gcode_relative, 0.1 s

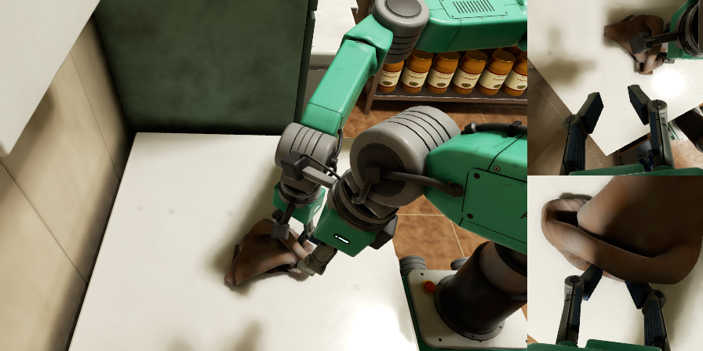R 560 61 863, 0 0 -100, 81 -59 0, 30. L 553 202 1037, 24 -10 -97, -37 -93 0, 34. Base. Camera 632 463 1491, -2 -65 -76, -100 -1 3

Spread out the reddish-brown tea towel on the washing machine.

T1 G91 G1 X-0.3 Y-0.3 Z-1.3 A0.0 B0.0 C0.0 S30.5
T2 G91 G1 X-0.3 Y0.0 Z0.2
